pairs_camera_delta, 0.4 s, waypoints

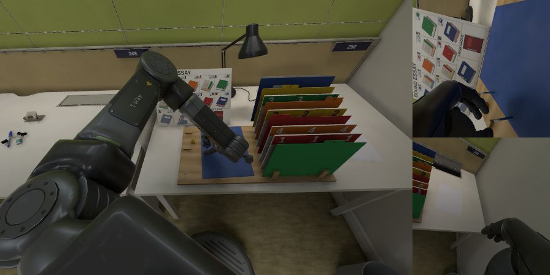R 597 93 63, 2 65 76, 53 -65 54, 96, tips 15 -12 123, 21 106 124, 4 106 125, -13 107 122, -28 104 102. L -2 51 672, -59 46 66, -13 76 -64, 20, tips 15 -29 125, 24 -65 125, 6 -64 125, -10 -40 66, -21 -39 59. Base. Head 32 48. Camera 626, -2 -65 -76

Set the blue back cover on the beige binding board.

R: position x=+0 y=+0 z=+0 rotation rx=-0.1 ry=+0.0 rz=+0.1 | L: position x=+0 y=+9 z=+10 grip=-7 thumb thumb_x=+0 thumb_y=-7 thumb_z=-1 index index_x=-1 index_y=+3 index_z=+0 middle middle_x=+0 middle_y=+3 middle_z=+0 ring ring_x=+0 ring_y=+0 ring_z=+0 little little_x=+0 little_y=+0 little_z=+0 | base forward=+0 left=+0 turn_left=-0.1 | head pan=-0.3 tilt=-0.1
